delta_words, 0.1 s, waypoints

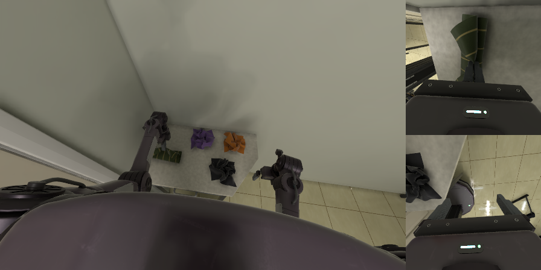R 319 693 176, 0 100 0, 99 0 -15, 110. L -237 740 378, -5 93 -36, 16 37 92, 3. Base. Head 9 57. Camera 1597, 0 84 54, 100 0 0

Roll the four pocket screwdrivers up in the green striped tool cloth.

R left 1 tipaway 0 L right 3 down 5 away 18 tipnear 3 close 2 B500500500 E503497
